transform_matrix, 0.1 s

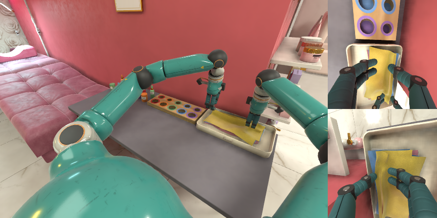R 694 -140 64, 28 0 -96, -96 1 -28, 23, tips 0 -21 146, 12 20 147, -12 20 146. L 651 37 113, 25 0 -97, 97 0 25, 23, tips 0 21 146, 12 -19 147, -12 -20 147. Base. Camera 16 -157 503, 65 52 -55, 61 -79 -2
right matrix: -0.006 -0.961 0.276 0.694 -1.000 0.005 -0.005 -0.140 0.003 -0.276 -0.961 0.064; gripper: 0.023; thumb: 0.000 -0.021 0.146; index: 0.012 0.020 0.147; middle: -0.012 0.020 0.146
left matrix: 0.004 0.969 0.249 0.651 1.000 -0.005 0.000 0.037 0.001 0.249 -0.969 0.113; gripper: 0.023; thumb: 0.000 0.021 0.146; index: 0.012 -0.019 0.147; middle: -0.012 -0.020 0.147
base: 0.000 0.000 0.000

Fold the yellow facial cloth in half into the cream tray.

right matrix: -0.006 -0.961 0.277 0.694 -1.000 0.005 -0.004 -0.137 0.002 -0.277 -0.961 0.052; gripper: 0.024; thumb: 0.000 -0.021 0.145; index: 0.012 0.020 0.146; middle: -0.012 0.020 0.147
left matrix: 0.005 0.969 0.249 0.651 1.000 -0.005 0.000 0.037 0.001 0.249 -0.969 0.113; gripper: 0.024; thumb: 0.000 0.021 0.145; index: 0.012 -0.020 0.146
